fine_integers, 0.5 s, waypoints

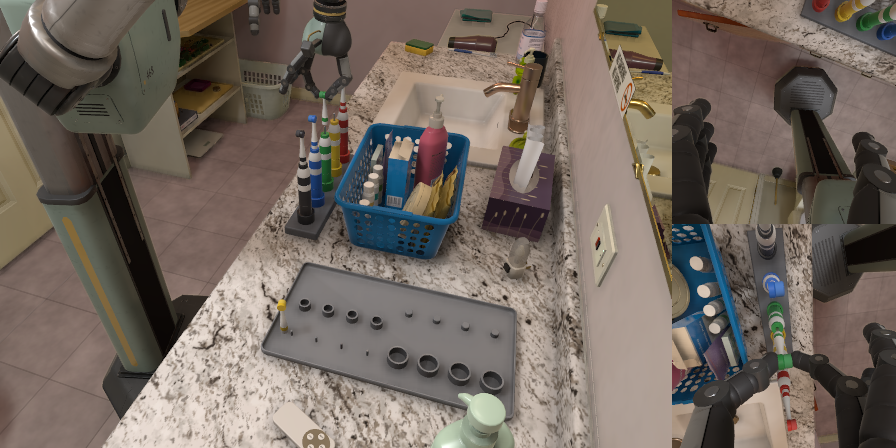R 457 9 260, -9 3 -100, -96 28 10, 7, tips 0 -12 144, 23 78 145, 0 12 146, -23 84 143. L 301 207 345, 0 0 -100, 0 -100 0, 126, tips 0 76 145, 23 -74 147, 0 -74 147, -23 -74 147. Base. Camera 539 -893 670, -5 76 -64, 100 6 0
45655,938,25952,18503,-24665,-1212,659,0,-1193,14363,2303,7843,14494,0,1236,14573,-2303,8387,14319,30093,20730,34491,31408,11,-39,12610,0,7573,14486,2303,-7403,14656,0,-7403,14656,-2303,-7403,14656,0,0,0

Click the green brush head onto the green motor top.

45759,945,24765,18268,-24579,-1406,0,0,1543,12741,2303,7807,14510,0,-2951,11607,-2303,8841,14010,30079,20706,34498,31419,8,-21,12610,0,7573,14486,2303,-7403,14656,0,-7403,14656,-2303,-7403,14656,9,-11,-1
